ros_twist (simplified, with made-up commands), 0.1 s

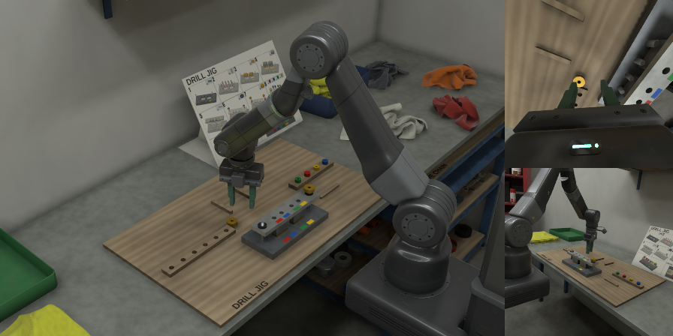R 553 72 87, -1 0 -100, -88 -47 0, 44. Base. Camera -458 1136 1163, 56 -62 -55, -74 -68 0

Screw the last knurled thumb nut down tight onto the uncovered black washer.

twist: {linear: {x: 0.046, y: 0.068, z: -0.072}, angular: {x: 0.02, y: 0.02, z: 1.03}}
gripper: {position: 0.044}
cmd_vel: {linear: {x: 0.000, y: 0.000}, angular: {z: 0.00}}
